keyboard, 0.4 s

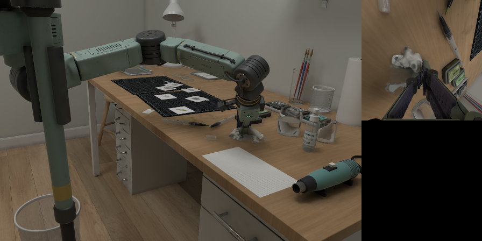R 214 341 892, 12 83 55, -7 -54 84, 2. Camera 1101, 1 34 94, 100 -4 0

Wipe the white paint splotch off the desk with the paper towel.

> d1 s11 i1 z3
